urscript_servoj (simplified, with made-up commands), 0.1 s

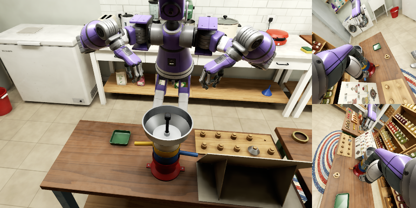R joints 116 50 -61 106 104 -81 -11, 474 -113 389, 0 0 -100, 34 94 0, 20, tips 15 29 124, 21 64 125, 4 64 125, -12 65 122. L joints 107 60 -47 101 108 -90 -25, 474 217 389, 0 0 -100, -34 94 0, 20, tips 15 -29 124, 23 -64 125, 6 -65 125, -10 -40 66. Torso joints 402. Base. Camera 1191 137 827, -77 -16 -62, -20 98 0
right: servoj([2.0328, 0.8725, -1.0580, 1.8579, 1.8219, -1.4117, -0.1921])
right: rq_move(202)
right: set_thumb([0.015, 0.029, 0.124])
right: set_index([0.021, 0.064, 0.125])
right: set_middle([0.004, 0.064, 0.125])
right: set_ring([-0.012, 0.065, 0.122])
left: servoj([1.8600, 1.0435, -0.8227, 1.7707, 1.8866, -1.5704, -0.4398])
left: rq_move(202)
left: set_thumb([0.015, -0.029, 0.124])
left: set_index([0.023, -0.064, 0.125])
left: set_middle([0.006, -0.065, 0.125])
left: set_ring([-0.010, -0.040, 0.066])
set_torso([0.402])
set_base([0.000, 0.000, 0.0000])

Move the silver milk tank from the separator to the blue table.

right: servoj([2.0346, 0.8724, -1.0575, 1.8642, 1.8210, -1.4109, -0.1857])
right: set_thumb([0.015, 0.029, 0.125])
right: set_middle([0.004, 0.063, 0.125])
right: set_ring([-0.012, 0.066, 0.122])
left: servoj([1.8588, 1.0491, -0.8205, 1.7743, 1.8901, -1.5704, -0.4406])
left: rq_move(203)
left: set_ring([-0.010, -0.041, 0.066])
set_base([0.040, -0.025, 0.0516])
